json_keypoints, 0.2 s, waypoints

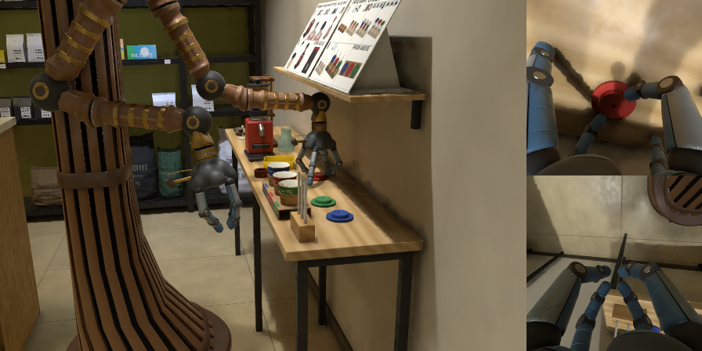R 257 -399 69, 20 -19 -96, 71 71 1, 25, tips 0 -22 179, 23 0 179, 0 23 179, -23 0 179. L 686 198 13, 0 0 -100, -87 50 0, 50, tips 0 36 167, 130 0 169, 0 -34 164, -131 0 169. Base. Camera 149 -1730 578, 16 95 -27, 99 -17 -2
{"right": {"points": [232.7, -377.1, 184.6, 241.2, -415.5, 69.0, 273.3, -383.4, 69.6], "thumb": [0.0, -22.4, 179.0], "index": [22.7, -0.2, 179.0], "middle": [-0.1, 22.6, 178.7], "ring": [-22.9, 0.2, 178.9]}, "left": {"points": [685.4, 198.3, 133.3, 655.3, 215.9, 13.3, 715.9, 180.9, 13.4], "thumb": [0.0, 35.7, 166.6], "index": [130.3, 0.0, 169.4], "middle": [0.2, -33.9, 163.7], "ring": [-130.5, 0.2, 169.1]}, "base": [0.0, 0.0, 0.000]}

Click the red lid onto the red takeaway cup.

{"right": {"points": [233.0, -377.1, 184.5, 241.3, -415.7, 68.9, 273.6, -383.3, 69.5], "thumb": [0.0, -22.4, 178.9], "index": [23.7, -0.2, 179.0], "middle": [-0.1, 23.5, 179.0], "ring": [-22.8, 0.2, 179.0]}, "left": {"points": [685.6, 198.7, 137.5, 662.1, 212.5, 17.5, 709.6, 185.1, 17.5], "thumb": [0.0, 30.7, 163.7], "index": [127.3, 0.0, 171.4], "middle": [-0.8, -27.9, 160.7], "ring": [-126.5, 0.2, 171.1]}}
